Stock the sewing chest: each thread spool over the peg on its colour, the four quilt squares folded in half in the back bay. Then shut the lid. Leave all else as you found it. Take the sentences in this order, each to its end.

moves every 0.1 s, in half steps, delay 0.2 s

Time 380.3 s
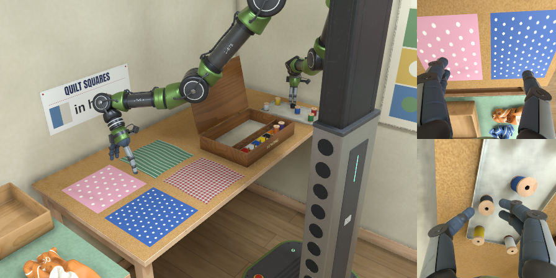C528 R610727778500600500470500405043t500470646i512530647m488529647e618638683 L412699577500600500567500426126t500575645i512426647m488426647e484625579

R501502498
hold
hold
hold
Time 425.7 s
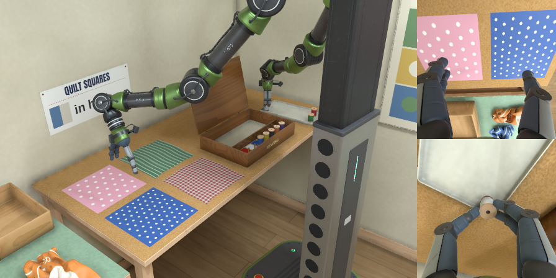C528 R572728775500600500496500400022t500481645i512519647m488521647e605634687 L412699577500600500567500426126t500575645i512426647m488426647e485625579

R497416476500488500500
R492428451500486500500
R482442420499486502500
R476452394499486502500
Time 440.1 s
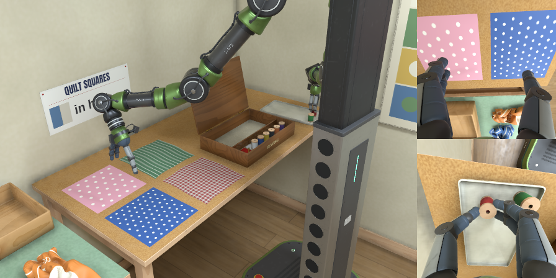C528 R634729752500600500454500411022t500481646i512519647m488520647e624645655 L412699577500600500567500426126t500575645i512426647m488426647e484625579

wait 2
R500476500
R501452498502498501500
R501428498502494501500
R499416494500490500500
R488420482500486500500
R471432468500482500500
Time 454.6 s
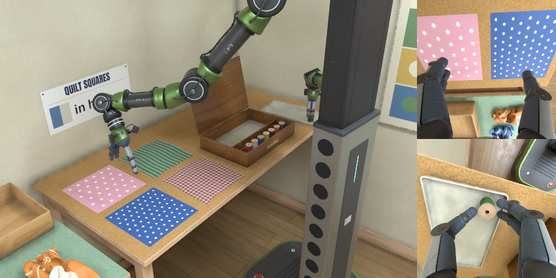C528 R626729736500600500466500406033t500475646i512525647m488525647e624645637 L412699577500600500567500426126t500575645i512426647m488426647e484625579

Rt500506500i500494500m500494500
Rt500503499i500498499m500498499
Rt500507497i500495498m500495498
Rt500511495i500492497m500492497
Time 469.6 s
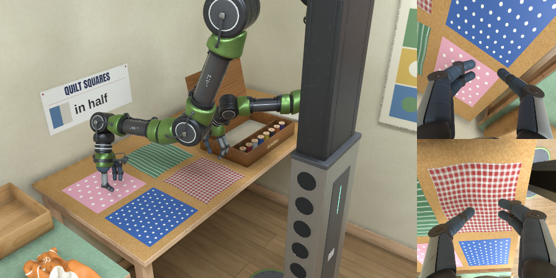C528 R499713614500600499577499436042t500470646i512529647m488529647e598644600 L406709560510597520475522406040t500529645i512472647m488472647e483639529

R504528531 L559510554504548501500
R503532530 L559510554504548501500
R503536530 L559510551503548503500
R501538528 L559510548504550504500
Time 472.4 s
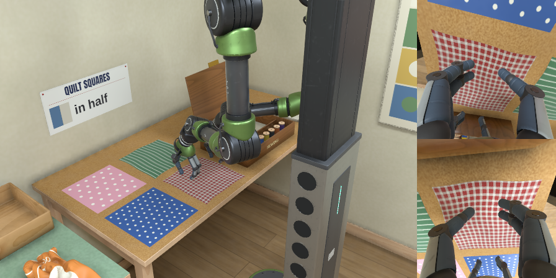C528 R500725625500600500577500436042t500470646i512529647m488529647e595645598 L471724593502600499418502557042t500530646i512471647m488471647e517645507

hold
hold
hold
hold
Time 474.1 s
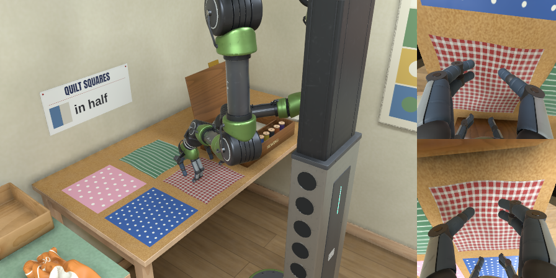C528 R500727625500600500577500436042t500470646i512529647m488529647e594645598 L473727593500600499423500564042t500530646i512471647m488471647e517645506

R503532500 L498534496
R501532499 L500534497
R501532499 L501532499
R501528499 L501528499
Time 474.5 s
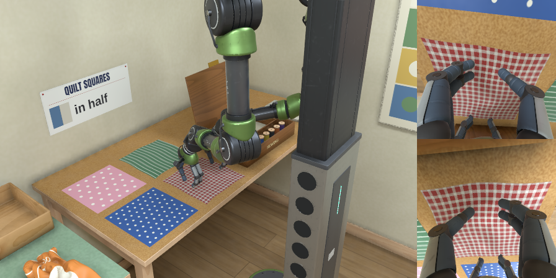C528 R500732625500600500577500436042t500470646i512529647m488529647e593645599 L472732592500600499423500564042t500530646i512471647m488471647e517645507

R501522499 L501522499
L501514499
hold
R503508500
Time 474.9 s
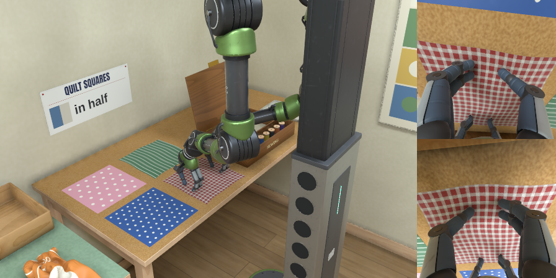C528 R500737625500600500577500436042t500470646i512529647m488529647e591645599 L472737592500600499423500564042t500530646i512471647m488471647e516645509

hold
R503508500500502500500
Rm500501500
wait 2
Rt500505500i500496500m500495500 Lt500495499i500504500m500504500
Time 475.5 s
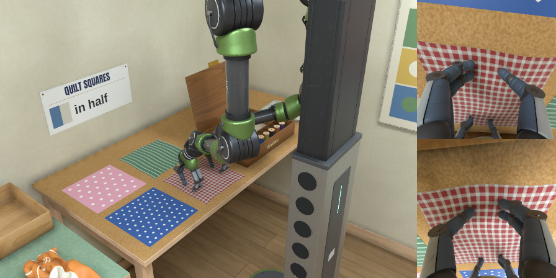C528 R500737625500600500576500436042t500470646i512529646m488529646e591645599 L472737592500600499424500564042t500530646i512471646m488471646e516645509

Lt500495500
Lt500495500i500505500
Rt500500499i500495500m500495500 Lt500495500m500504500
Rm500495500 Lt500495500i500505500m500505500
R500508500i500500501m500495500 Lt500494500i500501500m500501500
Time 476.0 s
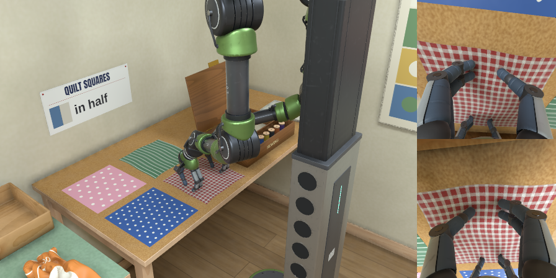C528 R500737625500600500576500436040t500471646i512528646m488528647e591645599 L472737592500600499424500564038t500527646i512472646m488472646e516645509

Ri500501500m500495500 Lt500494500i500500501m500499500
Ri500500501m500499500 Li500499500m500499500
Rt500511497i500491498m500491498 Lt500493499i500501500
Rt500523492i500482495m500481494 Lt500493499i500501500
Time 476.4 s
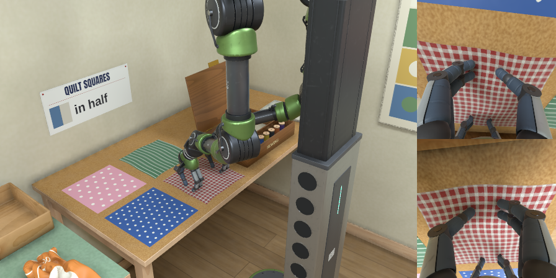C528 R501737624500600499576499435039t500471645i512527646m488527647e591645599 L472737592500600500424500564036t500525646i512471647m488472647e516645509

Rt500529487i500475491m500474491 Li500501500
Rt500523490i500477492m500477492 Lt500494500
Rt500489508i500506505m500507505 Lt500494500
Rt500486511i500508507m500508507 Li500501500
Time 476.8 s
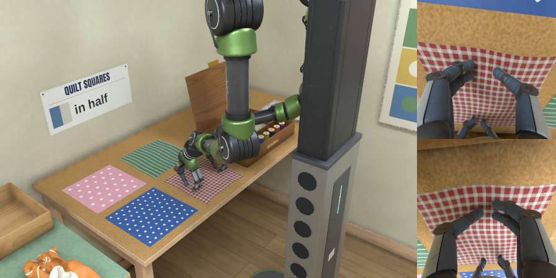C528 R501738624500600499576499435004t500491638i512513642m488512642e590645599 L472737592500600500424500564032t500520646i512471647m488471646e516645509

Rt500489509i500506506m500506506 Lt500494500i500501500m500501500
R501500499t500498503i500501503m500501503 L501498499500500500500t500493499i500501500
Rt500501502i500499502m500499502 Lt500493499
Rt500503501i500498501m500497501 L501500499t500492499
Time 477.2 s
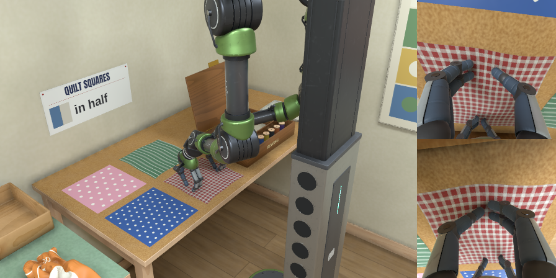C528 R500737625500600500576500435005t500488644i512510645m488510645e590645599 L471737592499600500424499564030t500517646i512469647m488470647e516645509

Rt500504501i500497501m500496501 Lt500494500
Rt500505500i500496500m500495500 Lt500494500
Rt500506500i500495500m500499500 Lt500494500
Rt500507499i500494499 Lt500494500
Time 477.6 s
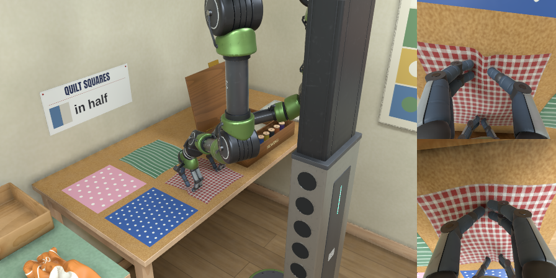C528 R500737625500600500576500435004t500489646i512510647m488510647e590645599 L472737592499600500424500564022t500510646i512469647m488471647e516645509

Rt500507499i500494499 Lt500494497i500505499m500505499
Rt500506497i500494498m500495498 Lt500483490i500516496m500515496
Rt500516491i500485494m500485494 Lt500475483i500524493m500524493
Rt500524483i500478488m500478488 Lt500477483i500523492m500522492
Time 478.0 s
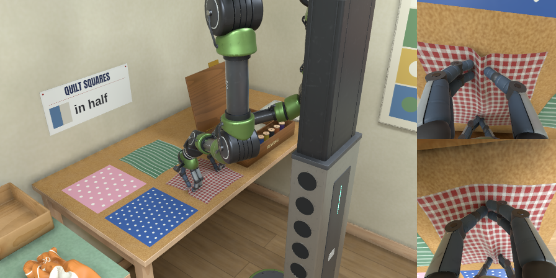C528 R500737625500600500576500435000t500495646i512508647m488508647e590645599 L472737592499600500424500564015t500503646i512470647m488472646e516645509

Rt500526481i500475486m500477487 Lt500480486m500519494
Rt500523484m500479488
Rt500520486i500479489
Lm500519493
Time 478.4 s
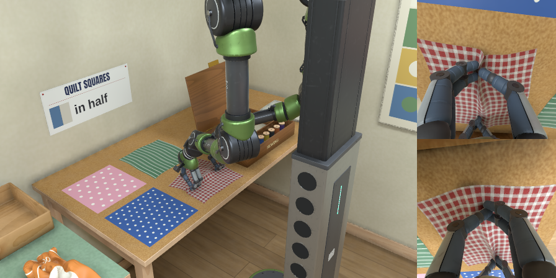C528 R500738625500600500576500435000t500503641i512503645m488502644e590645599 L472737592499600500424500564000t500495641i512479645m488480644e516645509

Rm500482490
hold
hold
hold
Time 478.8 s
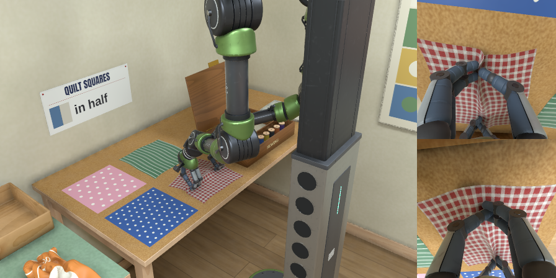C528 R500738625500600500576500435000t500503641i512501644m488501644e590645599 L471737592499600500424500564000t500495641i512479645m488480645e516645509

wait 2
R500498500t500515490i500485492m500486492
R500494500t500496499i500502498m500503498
R497488500t500474504i500522502m500520502
R496482499499500499500t500468505i500522502m500526503
R496482499t500471505i500522503m500525503
R496484499499498499500t500485501i500515501
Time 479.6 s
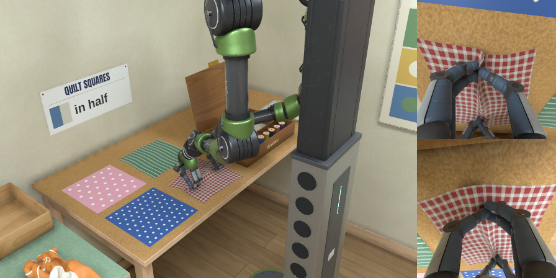C528 R500737625500600500576500435003t500491642i512511645m488511645e590645599 L471737592500600500424500564000t500495641i512479645m488480645e516645509

Rt500494500
hold
hold
hold
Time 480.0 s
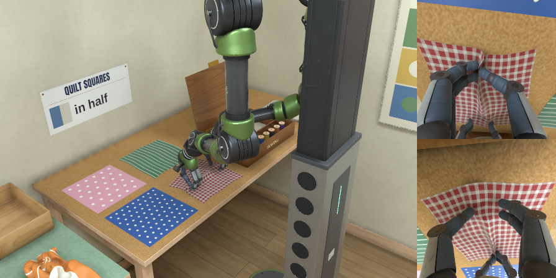C528 R499735625501600499577498436043t500469645i512529647m488530647e590645599 L471737592500600500424500564000t500495641i512479645m488480645e516645509

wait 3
R501502499
R501506499
R501510499
R501514499
R501514499
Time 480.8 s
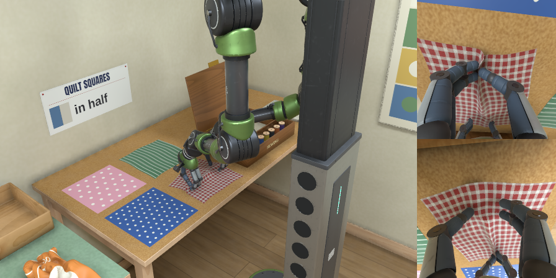C528 R499735625501600499577498436044t500469645i512530647m488530647e590645599 L471737592500600500424500564000t500495641i512479645m488480645e516645509

R501512499
hold
hold
hold
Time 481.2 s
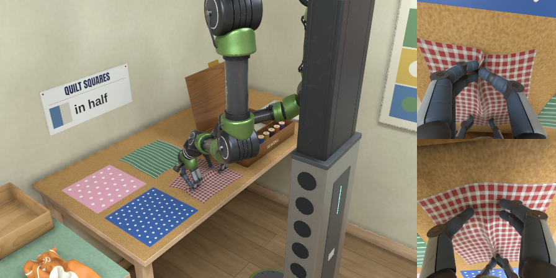C528 R499737625501600499577499436044t500469645i512530647m488530647e589645599 L471737592500600500424500564000t500495641i512479645m488480645e516645509

Rt500503501i500496500m500496500
Rt500504500i500495500m500495500
Rt500504500i500495500m500495500
Rt500505500i500495500m500495500
Ri500495500m500495500
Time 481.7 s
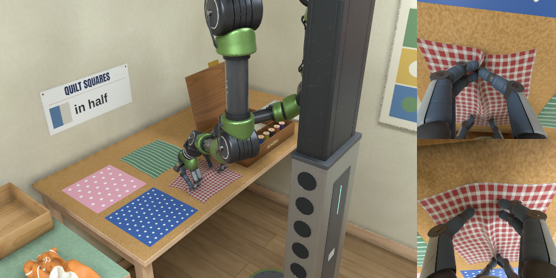C528 R499737625500600499577499436040t500470646i512528647m488528647e589645599 L471737592499600500424500564000t500495641i512479645m488480645e516645509

Rt500501500i500498500m500499500
Rt500514496i500490497m500491497
Rt500526490i500481494m500482494
Rt500502500i500499500m500500501
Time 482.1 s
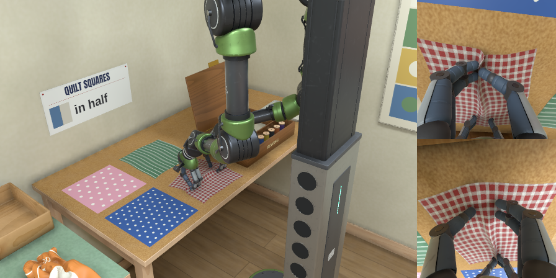C528 R498737625500600499577499436034t500472646i512524647m488523646e589645599 L471737592500600500424500564000t500495641i512479645m488480645e516645509

Rt500500501i500499501m500500501
Rt500506499i500494499m500494499
Rt500495503i500506502m500506502
Rt500492503i500509502
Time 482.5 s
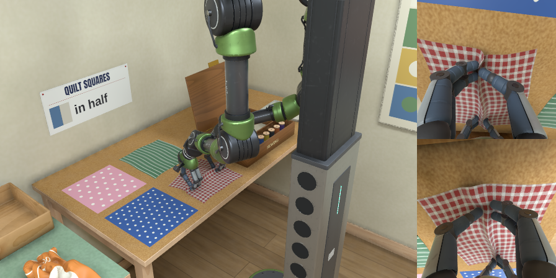C528 R499738625501600499577499436015t500483643i512515645m488515645e589645599 L471737592500600500424500564000t500495641i512479645m488480645e516645509

Rt500489503i500509502m500510502
Ri500506501m500507501
Rt500494501i500504501m500505501
Ri500504501m500504501
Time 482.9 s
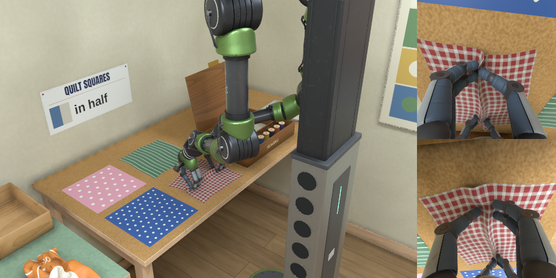C528 R499737625501600499577499436021t500481645i512519646m488519646e589645599 L471737592500600500424500564000t500495641i512479645m488480645e516645509

R501500499t500495502
hold
R501500499
Ri500501500m500499500
Ri500499500
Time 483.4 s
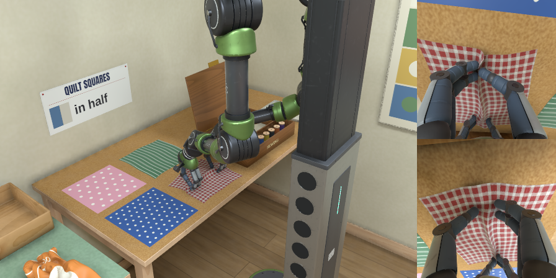C528 R499737625501600499577499436028t500477646i512522647m488523647e589645599 L471737592499600500424500564000t500495641i512479645m488480645e516645509

Rt500500501i500498500m500497500
R504502498t500505500i500494500m500494500
R508504494t500506500m500494500
R512506489t500507499i500494499m500494499
R516506488t500507499i500494500m500494500
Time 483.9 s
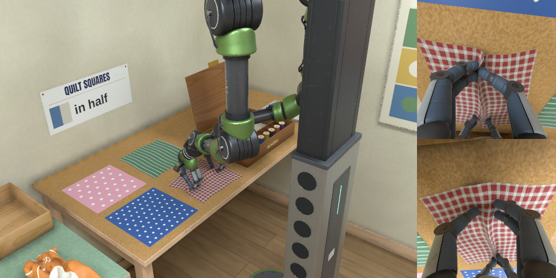C528 R499737625501600499577499436024t500479646i512520647m488519647e589645599 L471737592499600500424500564000t500495641i512479645m488480645e516645509

R516506488t500507499i500495500m500494500
R516504488t500507499i500495500m500495500
R514504491i500495500m500494500
R512504492t500506500i500495500m500494500
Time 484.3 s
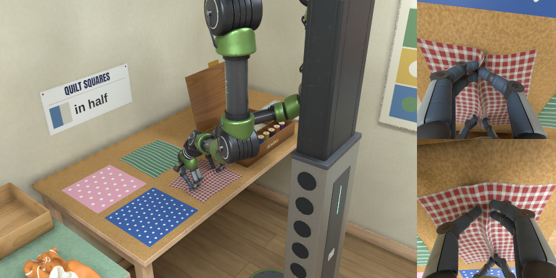C528 R500737623500600499577499436013t500483646i512513647m488513647e590645599 L471737592500600500424500564000t500495641i512479645m488480645e516645509

Rt500506500i500495500m500494500
Rt500506500i500495500m500494500
Rt500508499i500495500m500493499
Rt500508499i500494500m500493499
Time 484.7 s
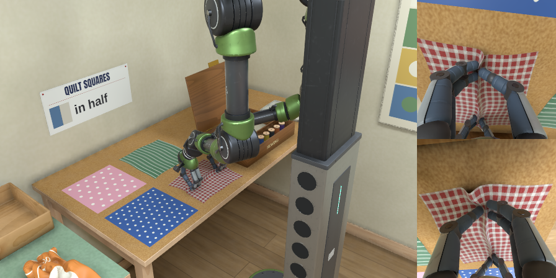C528 R501737623500600499577499436004t500487647i512508647m488508648e592645599 L471737592500600500424500564000t500495641i512479645m488480645e516645509

Rt500509499i500494500
Rt500506498i500497499m500495498
Rt500519491i500487494m500485493
Rt500530482i500478488m500476487
Rt500535477i500474484m500472483
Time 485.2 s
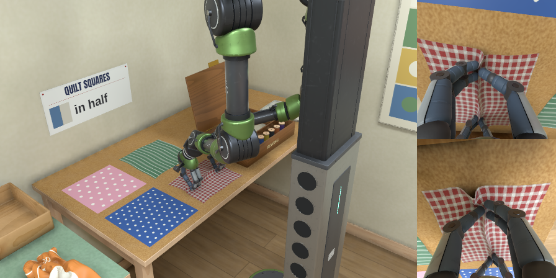C528 R501737623500600499577499436000t500489648i512504648m488505648e592645599 L471737592499600500424500564000t500495641i512479645m488480645e516645509

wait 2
R506500497 L501492499
R506492497 L501484499
R506480497500500500500 L501474499
R503468500501500501500m500473484 L501468499
R500460500 L500462500
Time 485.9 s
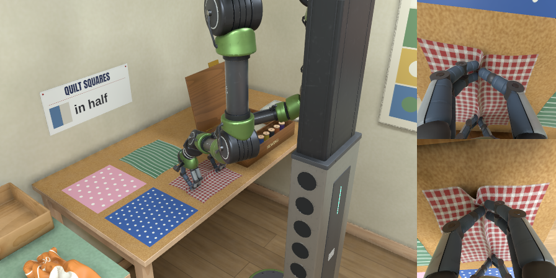C528 R501737622501600499577499436000t500490647i512504647m488504648e592645599 L471736592499600500424500564000t500495641i512479645m488480645e516645509

R499458501 L500460500
R497458503 L499458501
R497458503 L497458503
R496458504 L496460504
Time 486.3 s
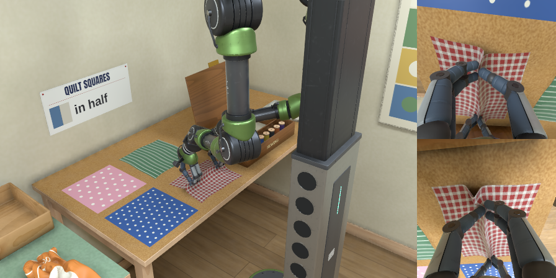C528 R501731623500600499577499436000t500490647i512504647m488504648e594645599 L471731592499600500424500564000t500495641i512479645m488480645e517645507

R494460503 L495462506
R497464503 L495466506
R497472503 L496472504
R499482501
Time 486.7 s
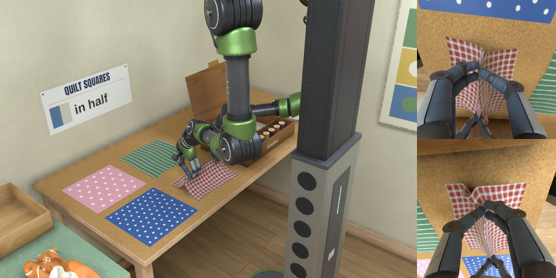C528 R500725623500600499577499436000t500490647i512504647m488504648e596645598 L471724593499600500424500564000t500495641i512479645m488480645e518645506

L500490500
hold
R501498499
hold
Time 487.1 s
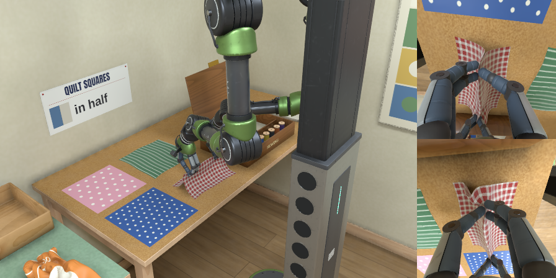C528 R500721624500600499577499436000t500490647i512504647m488504648e596644598 L470721594499600500424500564000t500495641i512479645m488480645e518645506

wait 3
R500488500 L499488501
R497474503 L496474502501500499500
R495454506 L493454505
R492440509 L490440508
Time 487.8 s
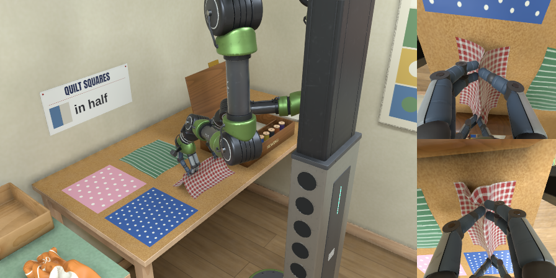C528 R500720624500600499577499436000t500490647i512504647m488504648e596644598 L470720594500600500424500564000t500495641i512479645m488480645e518645506

R489430509 L489430509
R489426509 L488426511
R489424509 L488424511
R489424509 L488424511
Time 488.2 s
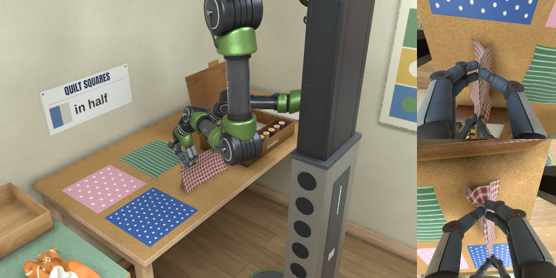C528 R498711625500600499577500436000t500490647i512504647m488504648e596644598 L468711595500600500423500564000t500495641i512479645m488480645e518645506

R489424509 L488424511
R489426509 L489426509
R490436508 L490436508
R492448506 L493450505
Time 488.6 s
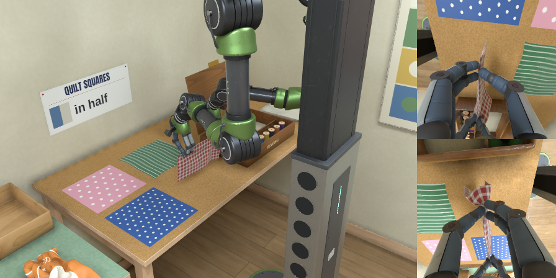C528 R496699627500600499577500436000t500490647i512504647m488504648e594645598 L466699597500600500424500564000t500495641i512479645m488480645e517645508

R497468503 L497468503
hold
hold
hold
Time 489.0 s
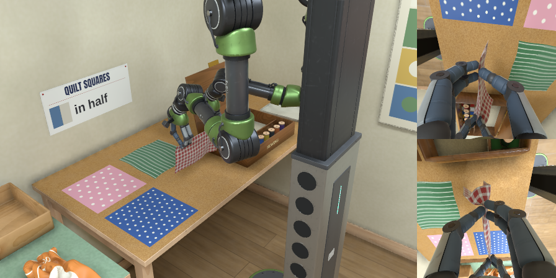C528 R495691628500600499577500436000t500490647i512504647m488504648e592645599 L464691598500600500424500564000t500495641i512479645m488480645e516645510

R501498499
hold
hold
hold
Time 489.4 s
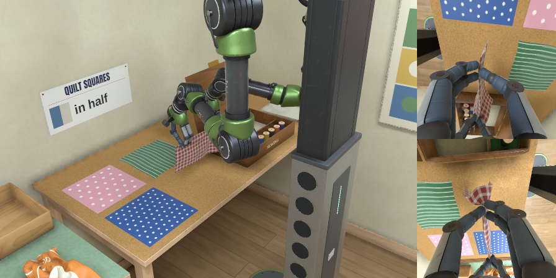C528 R495691628500600499577499436000t500490647i512504647m488504648e592645599 L464691598500600500424500564000t500495641i512479645m488480645e516645510

hold
hold
L501498499
hold
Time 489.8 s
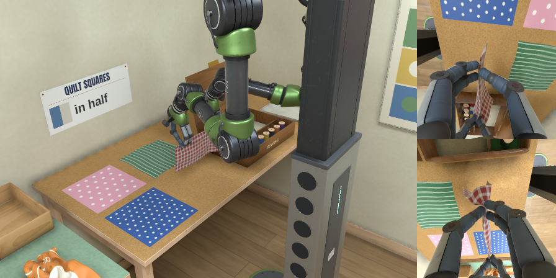C528 R495691628500600499577499436000t500490647i512504647m488504648e592645599 L464691598500600500424500564000t500495641i512479645m488480645e516645510

B500499500
B500493500
B500483500
B500473500
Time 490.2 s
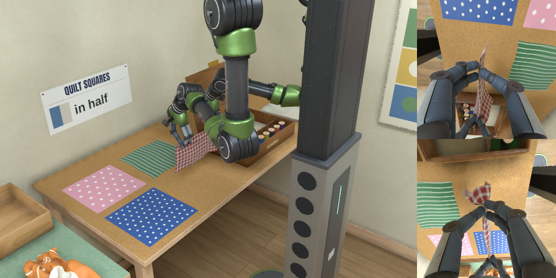C528 R495691628500600499577499436000t500490647i512504647m488504648e592645599 L465691599500600500424500564000t500495641i512479645m488480645e516645510

B500464500
B499456499
B499449499
R503498500501500501500 B500444499
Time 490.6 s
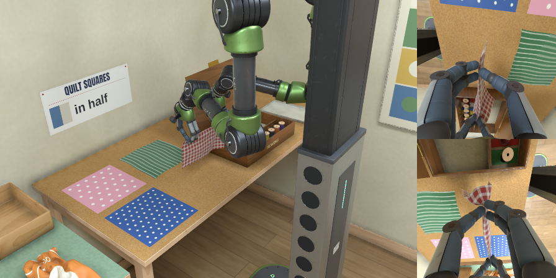C528 R503691638500600500577499436000t500490647i512504647m488504648e599645607 L472691608500600500424500564000t500495641i512479645m488480645e523645518

R501498499 B500440500
B500437500
B500436499
B500436499
